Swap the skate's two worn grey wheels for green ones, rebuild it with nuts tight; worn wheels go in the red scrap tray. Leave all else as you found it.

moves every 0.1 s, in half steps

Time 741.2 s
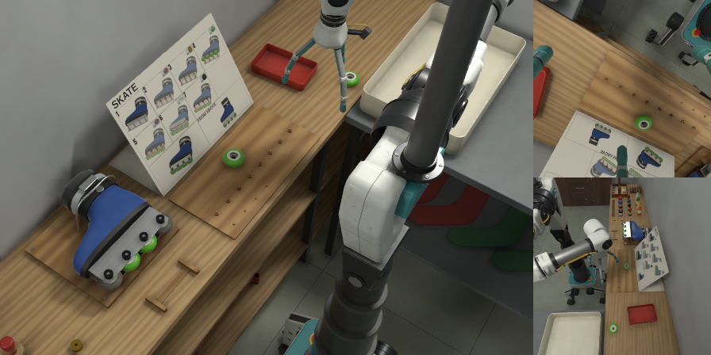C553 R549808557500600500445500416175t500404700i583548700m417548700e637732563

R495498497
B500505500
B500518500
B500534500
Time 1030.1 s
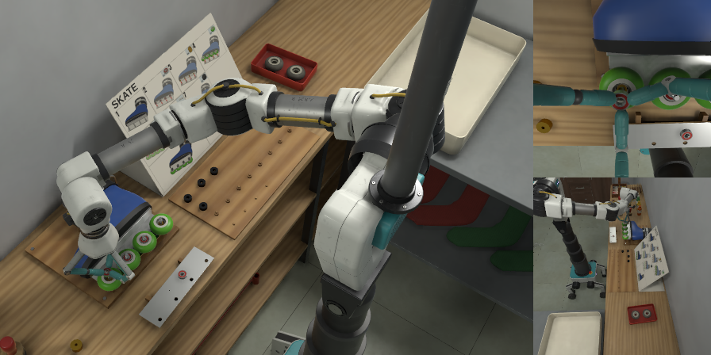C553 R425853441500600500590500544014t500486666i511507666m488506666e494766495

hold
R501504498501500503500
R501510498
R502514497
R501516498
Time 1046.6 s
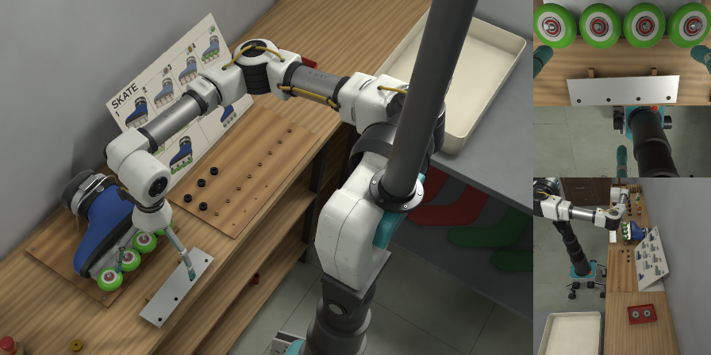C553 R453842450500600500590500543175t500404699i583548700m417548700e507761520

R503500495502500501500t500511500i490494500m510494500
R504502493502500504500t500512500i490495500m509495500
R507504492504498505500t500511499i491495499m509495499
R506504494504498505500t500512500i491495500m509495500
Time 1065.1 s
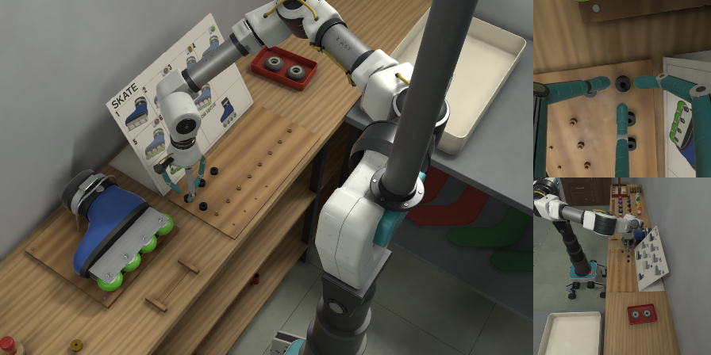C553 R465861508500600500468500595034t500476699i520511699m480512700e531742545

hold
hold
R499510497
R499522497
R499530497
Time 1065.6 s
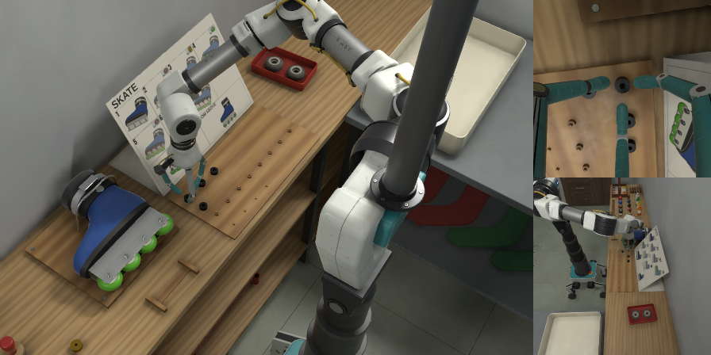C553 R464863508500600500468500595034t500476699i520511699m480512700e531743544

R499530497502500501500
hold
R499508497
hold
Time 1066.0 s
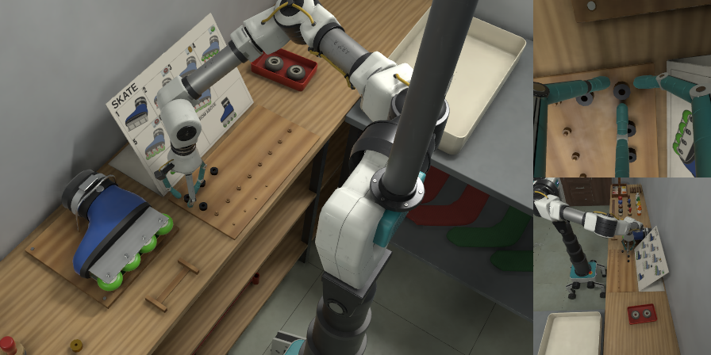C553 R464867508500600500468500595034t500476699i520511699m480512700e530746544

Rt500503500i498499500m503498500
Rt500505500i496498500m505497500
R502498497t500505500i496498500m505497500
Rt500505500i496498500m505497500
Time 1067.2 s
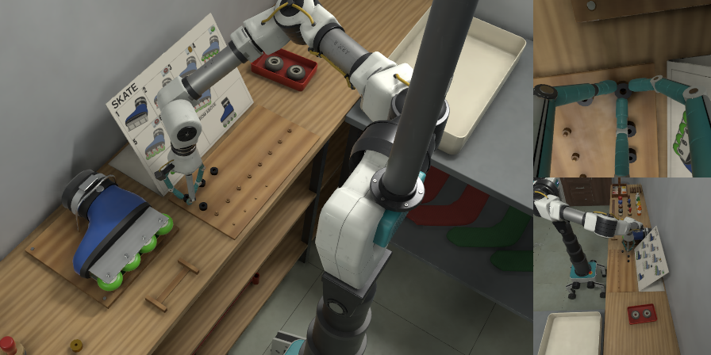C553 R464867508499600500468500595016t500486699i514508699m489506699e530746544

Ri486492495
hold
hold
R499482497
R499466497500498500500e502478504
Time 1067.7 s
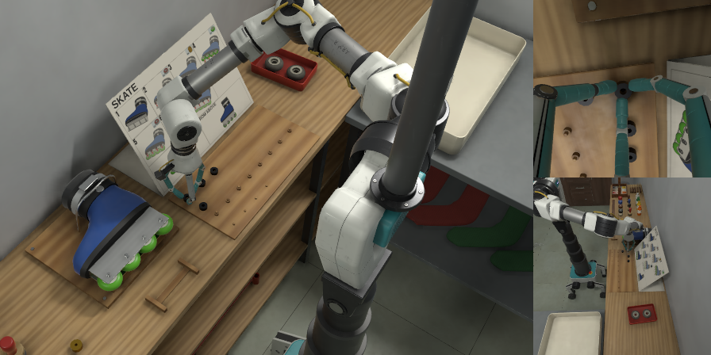C553 R464866508499600500468500595016t500486699i514508699m489506699e530745544

R499444497500490500500
R502428497501478498500
R498404492501462498500
R489390479501448498500
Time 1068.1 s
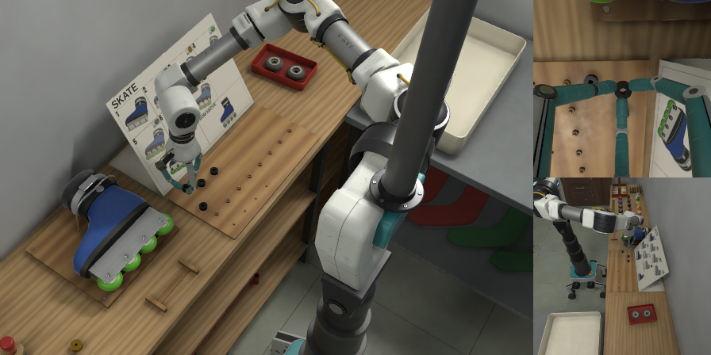C553 R464853508500600501454499589016t500486699i514508699m489506699e532738545

R470402445500438500500
R449430411500432500500
R432464384501434498500e414492441
R424484375501438498500e402502427
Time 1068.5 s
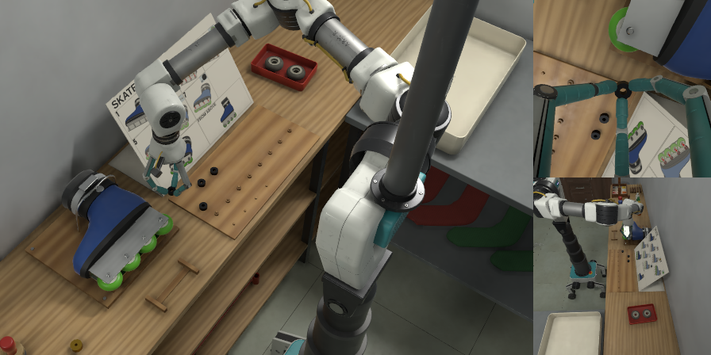C553 R455842493500600501423499564016t500486699i514508699m489506699e524733540

R422496369501440498500i486492494m514494495
R425500369500440500500
R426498371500440500500
R426498371499442502500
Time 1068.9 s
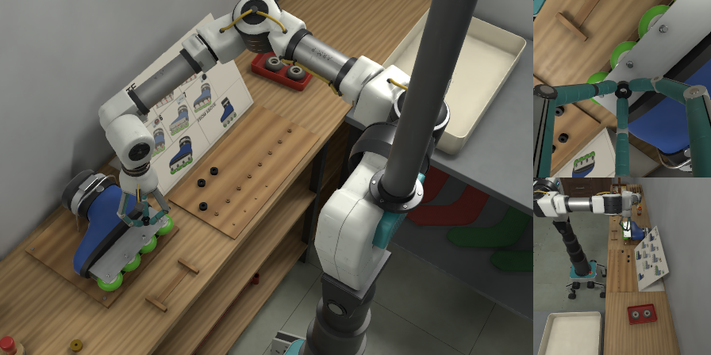C553 R442842471501600501405500532016t500486699i514508699m489507699e507735524

R426498371499442502500
R426498371499442502500
R429500378500444500500
R437502392502448501500
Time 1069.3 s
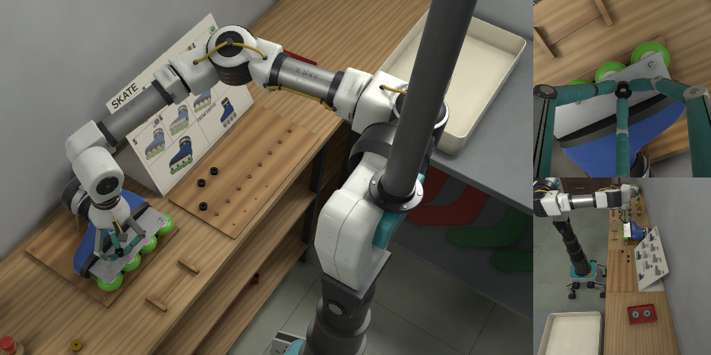C553 R429842449501600500400501499016t500486699i514508699m489507699e495740506

R454512421501458503500
R472520453501468503500
R489520479499482502500
hold
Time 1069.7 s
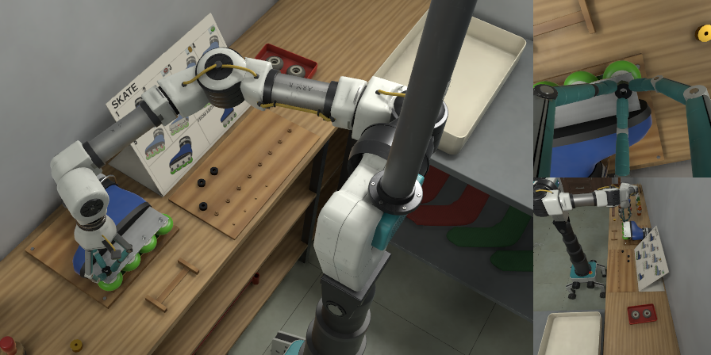C553 R424845441500600501402500481016t500486699i514508699m489507699e490745494

hold
hold
hold
hold
R503498499
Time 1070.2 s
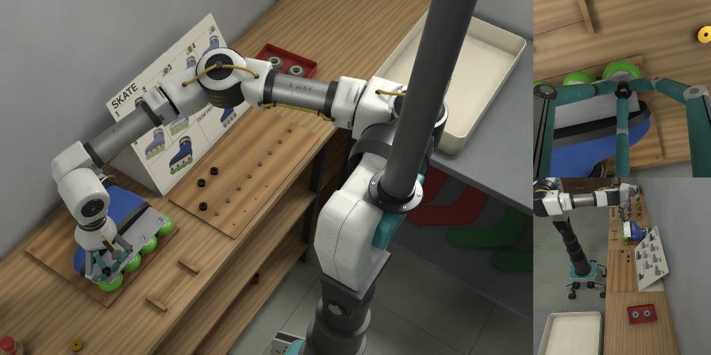C553 R424845441500600500402500480016t500486699i514508699m489507699e490745494

hold
hold
hold
R500500500500490500500e499496497
R500502500500480500500
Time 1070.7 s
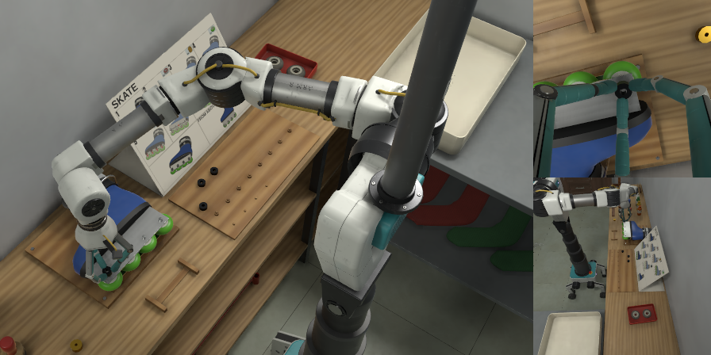C553 R424846441500600500402500479016t500486699i514508699m489507699e490745495

R500504500500476500500
R500506500500478500500
R500510500500484500500
R501510498
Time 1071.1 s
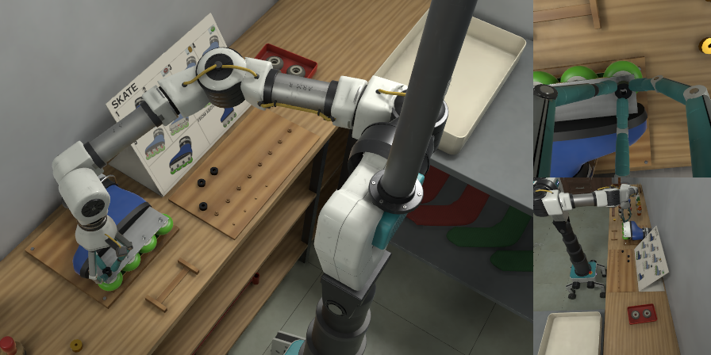C553 R424847442500600500406500466016t500486699i514508699m489507699e490745494

R501508498
hold
R501500498t500509497i485492494m513495495
hold
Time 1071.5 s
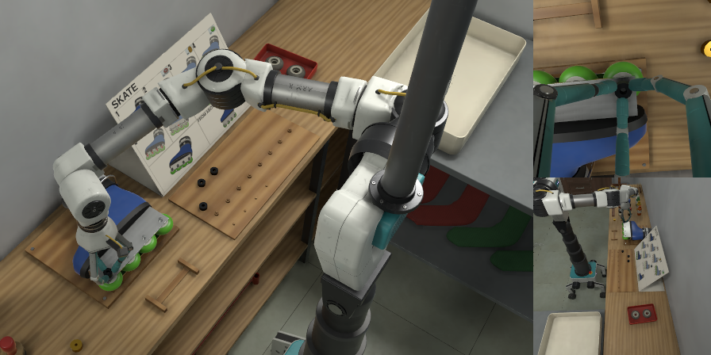C553 R424848442500600500406500465016t500486699i514508699m489507699e490746494

Rt501508498i486493495m511495497
R501498498502508501500t500505499i489495496m508497498
R501498498502550501500
R503498499500598500500i487494495
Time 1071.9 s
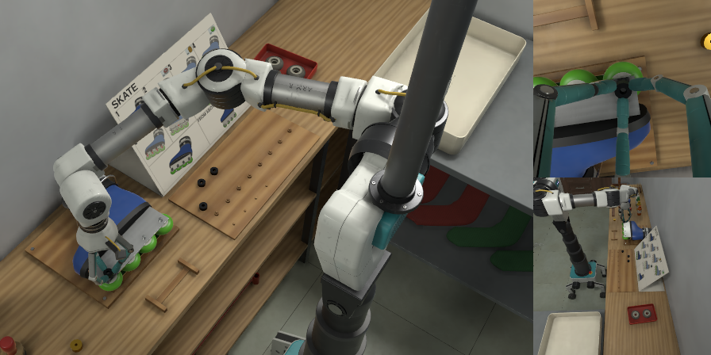C553 R424848442500600500402500480016t500486699i515507699m489507699e490746494

R503498499500634500500m508496497
R504498498500646500500
R504498498500648500500t501507498i485494495m509495497
R502498497499648502500t501509497i484494494m511494496
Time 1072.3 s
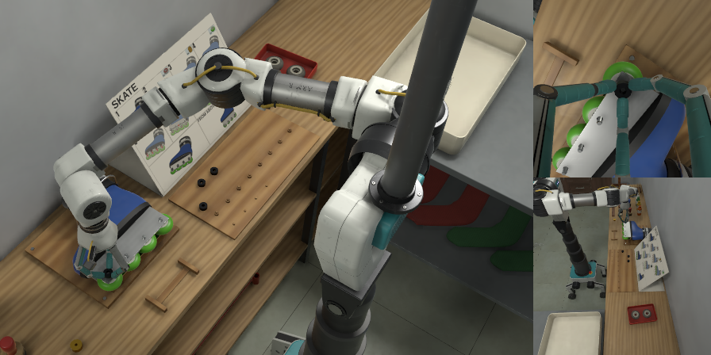C553 R425848441500600500421500561016t500486699i514507699m489507699e490745494

R502498497499648502500t501510497i483493494m512494496e498488496
R502498497500650500500t501510497
R502498497500650500500t501510497
R502498497500650500500t501510497i484494494m512494495
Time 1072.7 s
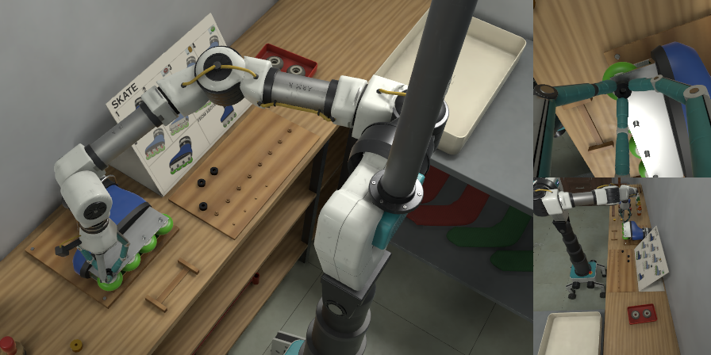C553 R425848441500600500499500600016t500486699i514507699m489507700e490743494

R502498497500648500500
R500498496500648500500
R499498497500648500500
R499498497500650500500e494486487
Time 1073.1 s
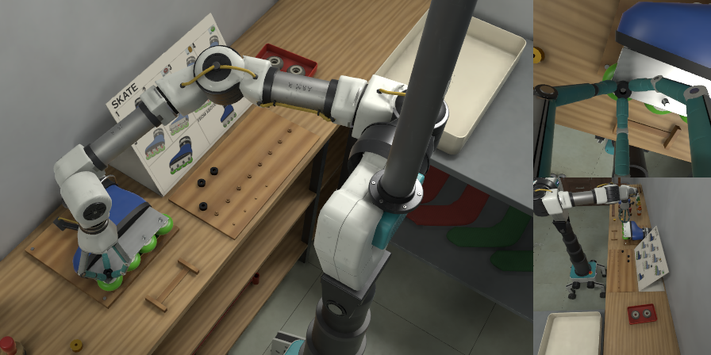C553 R425848441500600500577500564016t500486699i514508699m489507699e489742493

R499498497500650500500
R499498497500650500500
R499498497500648500500
R499498497500648500500e499506497
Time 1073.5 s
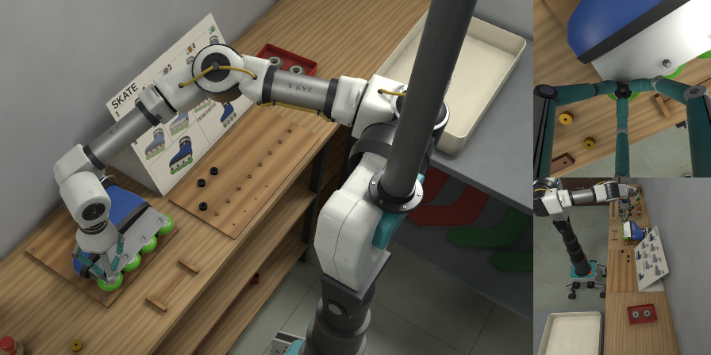C553 R424848441500600500598500480016t500486699i514508699m489507699e489739491

R499498497500648500500
R500498500500648500500
R500496500500648500500
R500498500500650500500e501512503
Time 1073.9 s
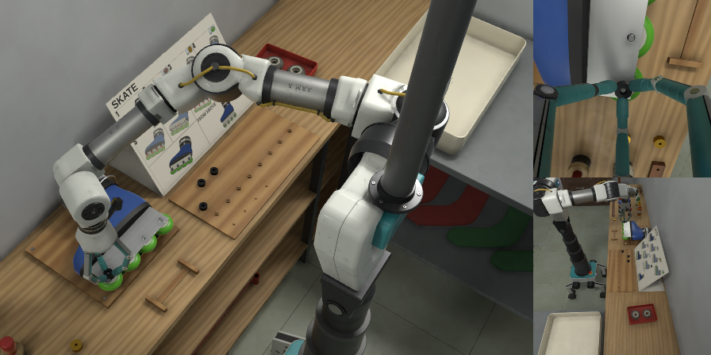C553 R424848441500600500546500411016t500486699i514508699m489507699e489738491

R500498500500650500500
R500498500500650500500t501507498i488495496m509495497
R500496500500648500500t500502499i496498499m503498499
R501498498500632500500t500499500i501500500m499500500
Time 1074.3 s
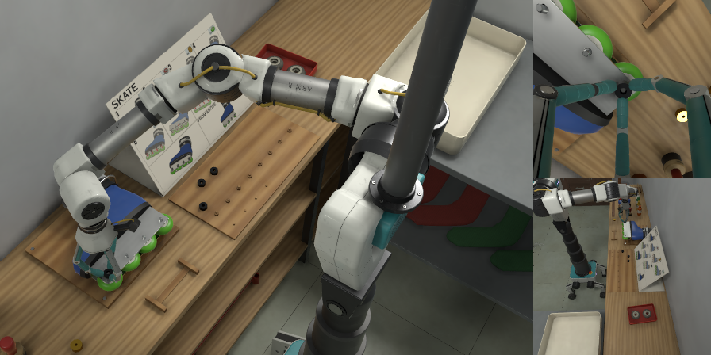C553 R424848441500600500460500408017t500485699i515508699m489507699e489739491

R504498498500550500500t500499500i501501500m499501500
R505498496500456500500t500499500i501502500m498501500
R505498496500384500500t500498500i501502500m498501500
R502498497500358500500t500497500m498501500
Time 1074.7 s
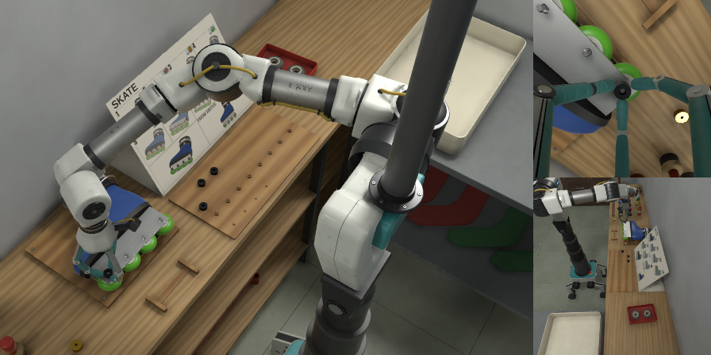C553 R424848441500600500482500402023t500483699i517510699m486508700e489739491

R502498497500352500500t500498500i500500499
R501498498502352501500i499499500m498502500
R502500497502352501500t500499500m498501500
R501500498502352501500i500500501m498501500
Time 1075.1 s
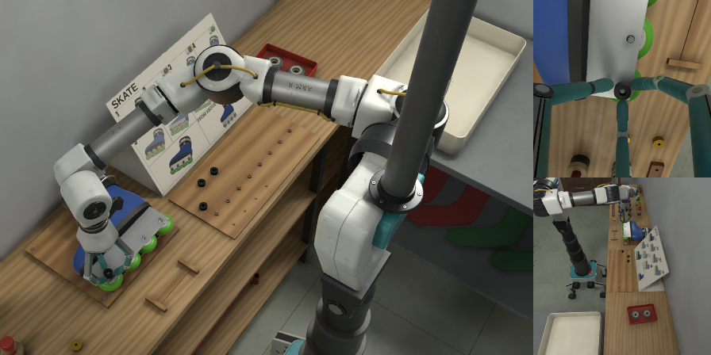C553 R424848441500600500565500424025t500481699i516509699m484510700e489741493

R502498497501352498500
R501498498503352499500
R501498498500352500500i501500500
R501498498500352500500
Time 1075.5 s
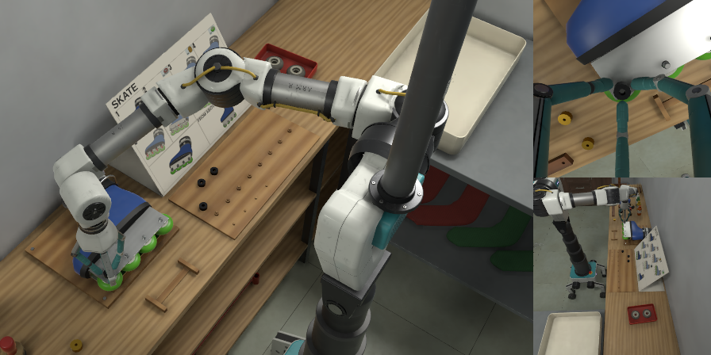C553 R425848441500600500600500503027t500481699i517510700m483510700e490744493

R501498498500352500500e500506500
R499498497502352501500
R499498497502350501500
R501498498500350500500
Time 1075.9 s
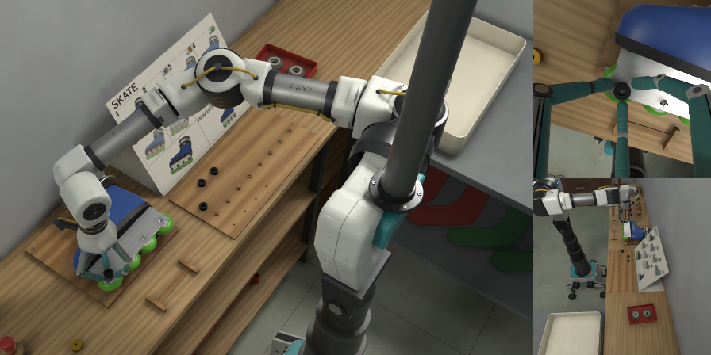C553 R424848441500600501560500580027t500481699i517510700m483510700e490745493

R501498498500352500500
R501500498500352500500
R502498497500352500500
R502498497500352500500
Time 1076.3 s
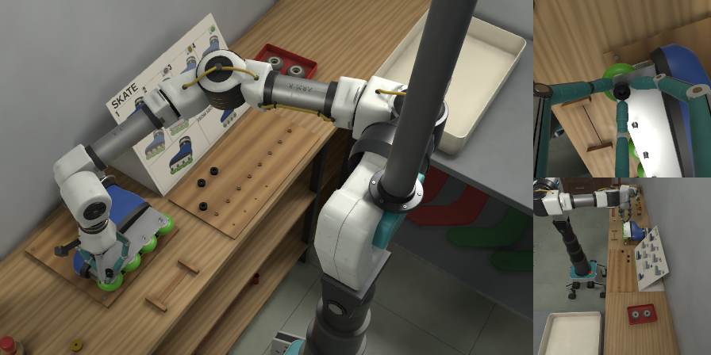C553 R424848441500600500476500597027t500481699i517510700m483510700e490746494

R501498498500352500500
R501498498500352500500
R501498498502352501500
R501498498502352501500t500502500i497499500m503498500
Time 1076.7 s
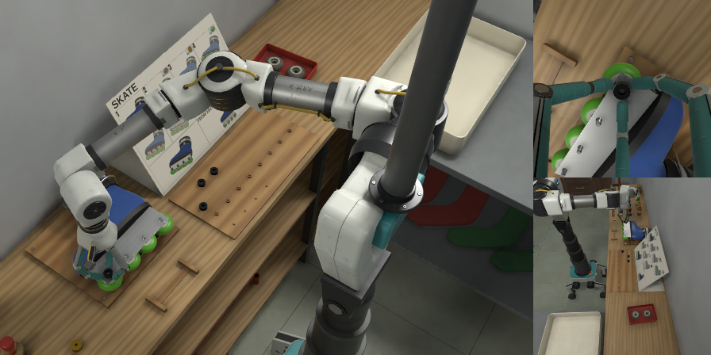C553 R424848441499600500409499542027t500481699i517510700m483510700e491748495

R501498498503350499500t500504500i495498500m505497500
R501498498501358498500t500504500i495498500
R502498497501400498500t500504500i495497500m505497500
Rt500501500i498498499m502499499
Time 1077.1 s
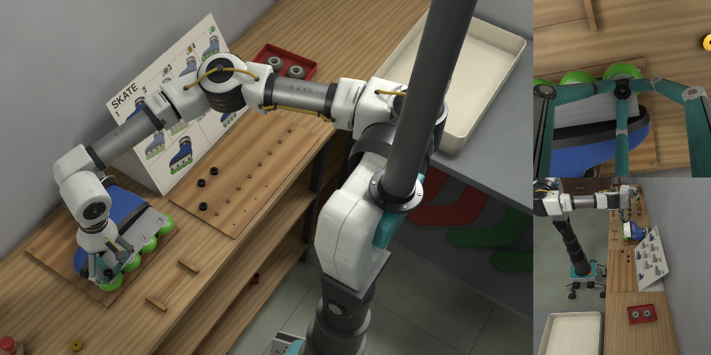C553 R425848441500600500405500470018t500484700i513509700m487507700e491749495

Rt500504498i494496497m508496497
Rt500508497i489492495m513494495
Rt500509497i488492495m514494495
R502498497500508500500t500506498i490494496m511496496
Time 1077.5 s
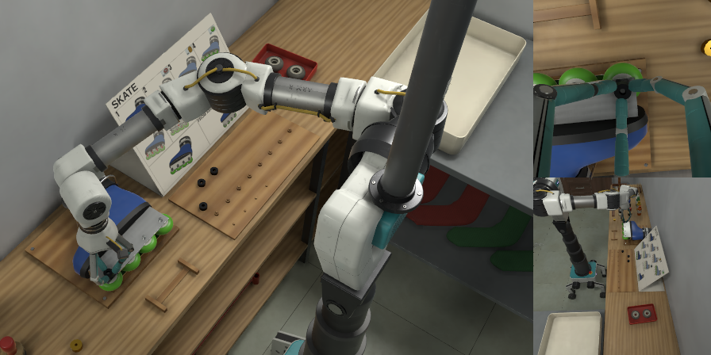C553 R425848441500600500406500467016t500486699i513508699m488506699e491749495

R502498497500548500500e498494496
R500498496500596500500
R500498496500632500500
R500498496499646502500
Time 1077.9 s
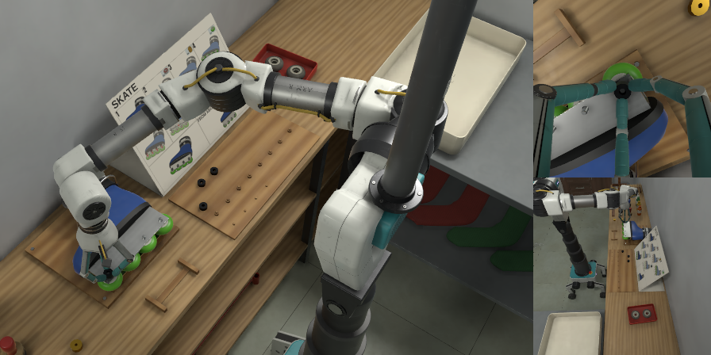C553 R425848441500600500403500522017t500485699i513508699m488507699e490748494

R501498498499648502500t500507498i488494496m512495496
R499498497500648500500t500508497i487493495m513494495
R499498497500648500500t500510497i485493494m515493494
R499498497500648500500i485493495
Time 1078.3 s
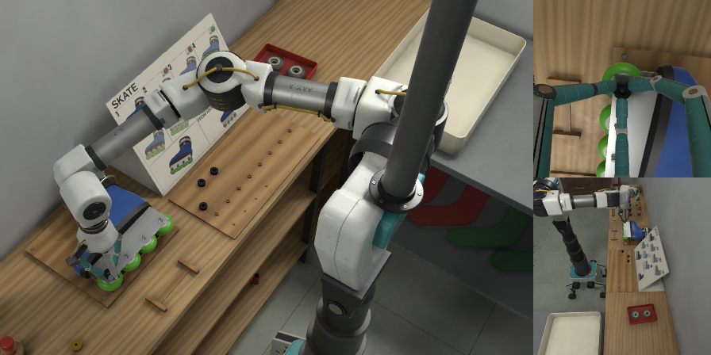C553 R425848441500600500456500590016t500485698i513508699m488506699e490747494

R499498497500648500500
R499498497500650500500m515494495e499492497
R498498499502650501500
R500498500502650501500
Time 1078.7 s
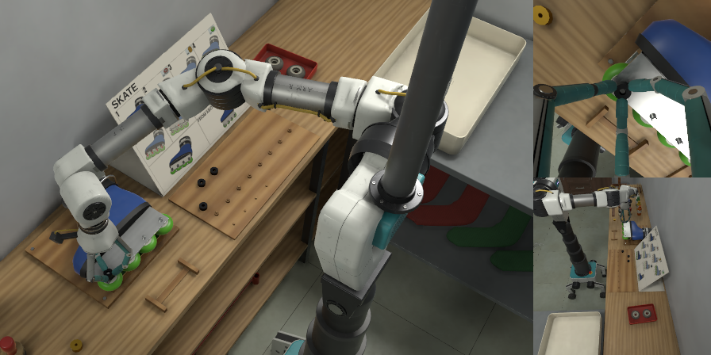C553 R425848441500600500542500591016t500486698i513508699m488507699e490746494

R500498500502648501500
R500498500500648500500
R500498500500648500500
R500498500500648500500e499486495
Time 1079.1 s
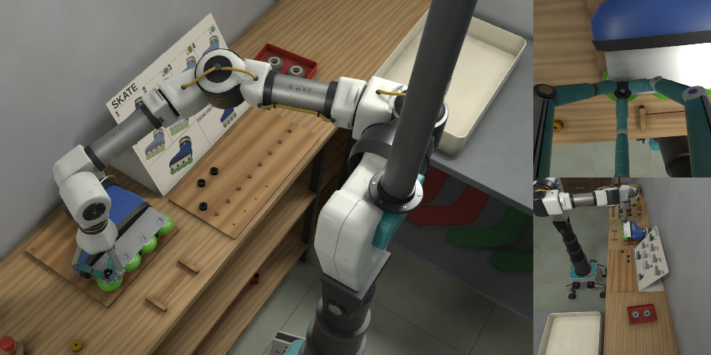C553 R424848441500600500597500524016t500486698i513508699m488507699e490745493

R502498501500648500500
R503498499500650500500
R503498499500650500500
R503498499500650500500
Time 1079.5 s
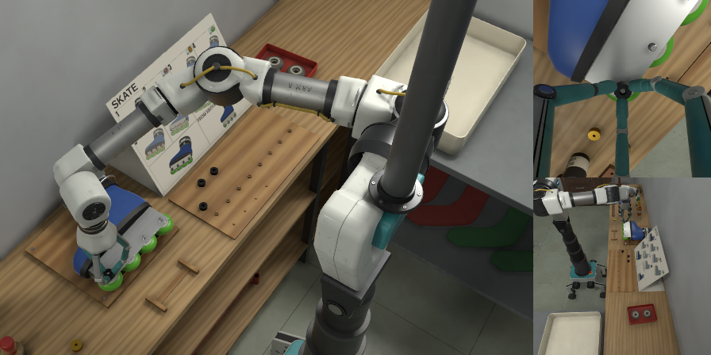C553 R424848441500600500579500439016t500486698i513508699m488507699e490742493

R503498499500648500500
R503498499500648500500t500508498m516494494
R504498498500648500500
R504498498500648500500t500506498i488495496m512496496
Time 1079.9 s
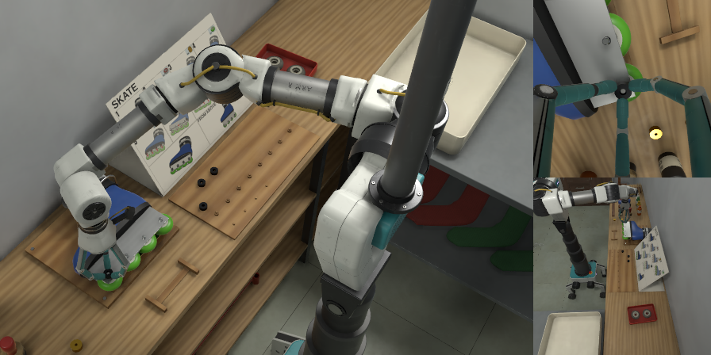C553 R424849441500600500503500400016t500486699i513508700m488507699e489740492

R504498498500648500500t500502499i496498499m504498499
R502498497500632500500t500499500i501500500m499500500
R502498497500550500500t500499500i501501500m499500500
R502498497500456500500t500498500i501501500m498500500
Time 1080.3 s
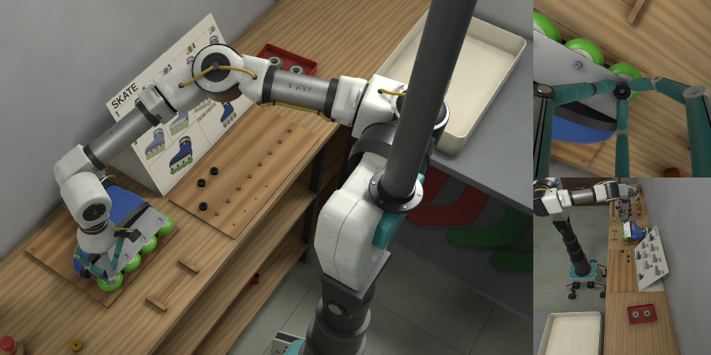C553 R424848441500600500447500415020t500484699i514509700m486508700e489739491

R501498498500384500500t500498500i502502500m498501500
R501498498500358500500
R500498500500352500500
R501498498500352500500i501500500m498501500
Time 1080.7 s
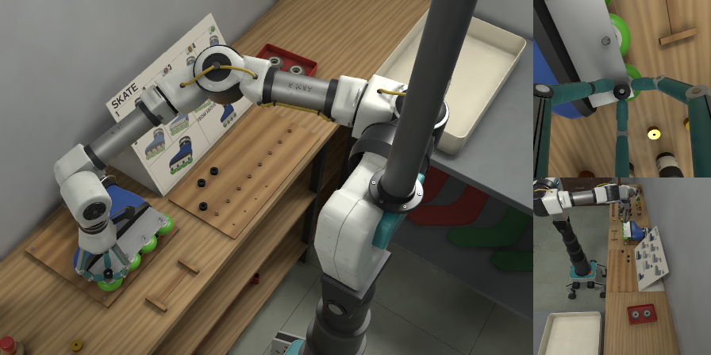C553 R424848441500600500526500403024t500482699i516510700m485509700e489741492

R501498498502352501500t500499501
R501498498502352501500e498510499
R501498498502352501500t500499500
R501498498501352498500
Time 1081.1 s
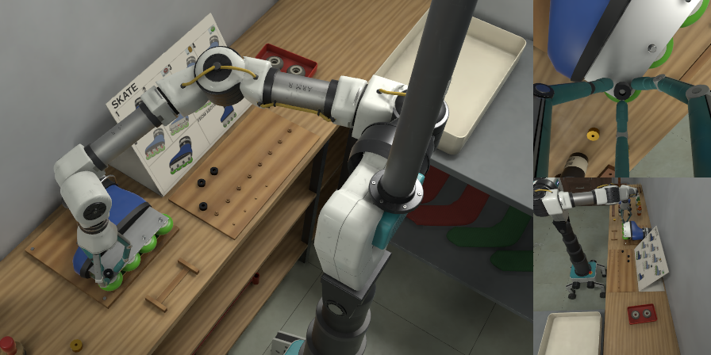C553 R424848441500600500591500459026t500481699i517510700m483510700e490743493

R501498498500352500500
R501500498500350500500
R501500498502350501500
R502498497502352501500
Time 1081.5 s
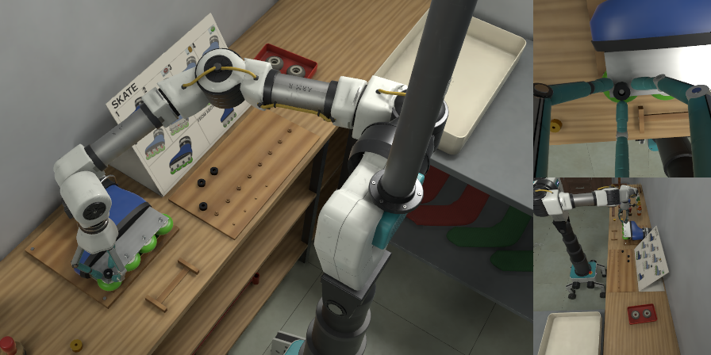C553 R424849441500600500589500546026t500481699i517510700m483510700e490745494

R501498498502352501500
R501498498500352500500
R501498498500352500500
R502498497500352500500
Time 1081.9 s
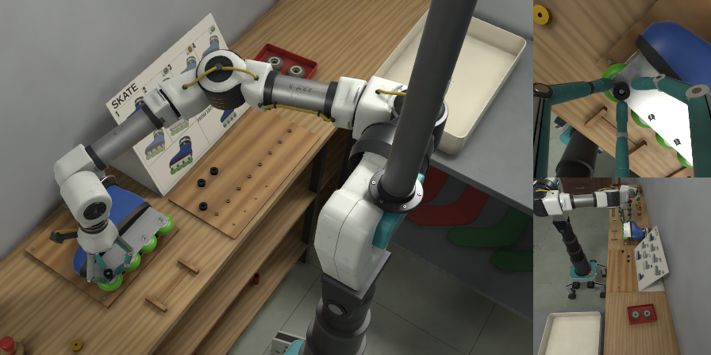C553 R424848441500600500520500598026t500481699i517510700m483510700e490747494

R502498497500352500500e500504500
R501498498502350501500
R499498497502350501500
R501498498503352499500
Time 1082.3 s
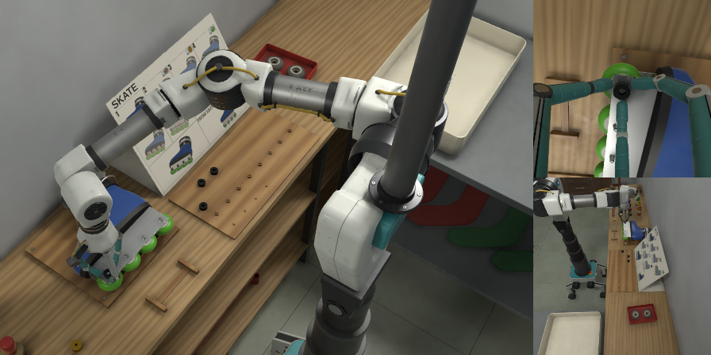C553 R424849441499600500436499577026t500481699i517510700m483510700e490747495

R501498498501352498500
R502498497501352498500t500502501i497498500m503498500
R502498497500352500500t500504501i495497500m505497500
R501498498500360500500t500505500i495497500m505497500
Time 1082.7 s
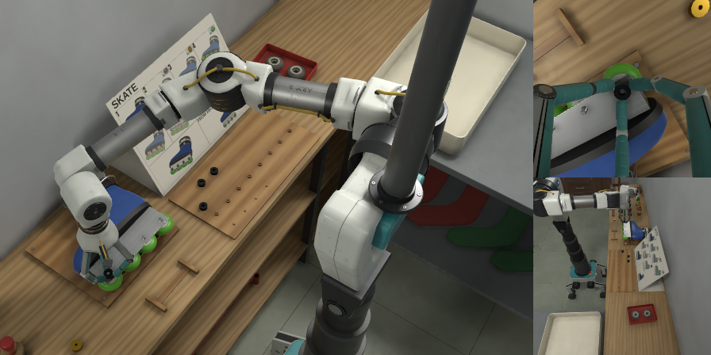C553 R425848441499600500400499499020t500484700i514509700m486508700e491748495

R501498498500400500500t500507499i499499499m506497499
Rt500503499i497498499m503499499
Rt500506498i492495497m509496497
Rt500509497i488493496m512494496
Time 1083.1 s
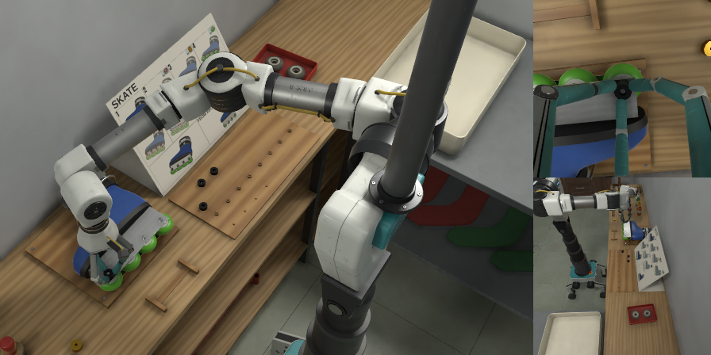C553 R425848441500600500406500467016t500486700i513508700m487506700e491749495

Rm512495496
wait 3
R500498496
hold
hold
R500498496500548500500i488493496m513496495
R500498496500598500500t500510497i487493495m514495495
R500498496500636500500t500511496i485492494m516494494e497492493
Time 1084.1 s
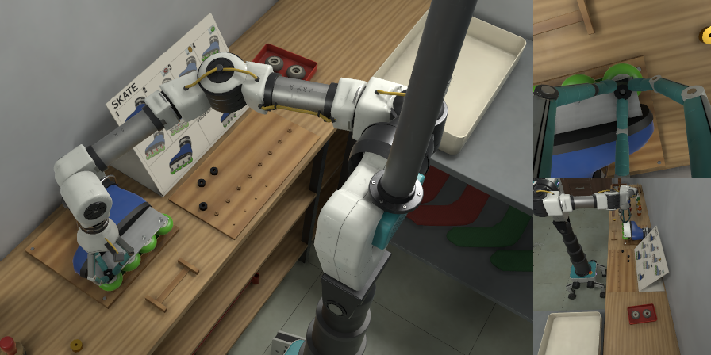C553 R425848441500600500401500490016t500486700i513506700m488508700e491749495

R499498497500646500500t500511496i484494494m515491493
R499498497500648500500i483496494
R499498497500648500500m514489494
R499498497500648500500i483497494
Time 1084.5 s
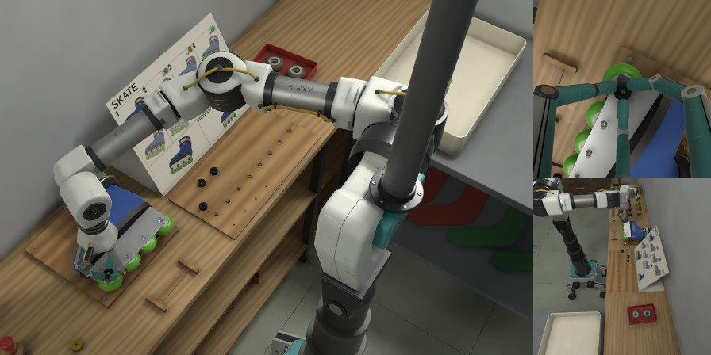C553 R425849441500600500429500570016t500487699i513506699m488508700e490748494

R499498497500650500500
R501498498500650500500
R501498498502648501500
R501498498502648501500
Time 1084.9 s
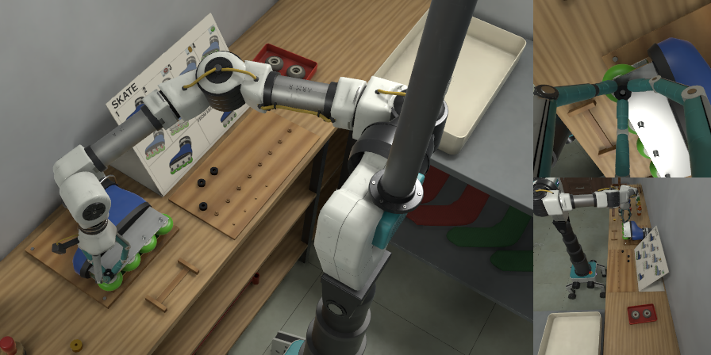C553 R424849441500600500510500599016t500487699i513507699m487508700e490747494

R501498498500648500500e499486497
R503498499500650500500i483497495
R503498499500648500500
R504498498500648500500
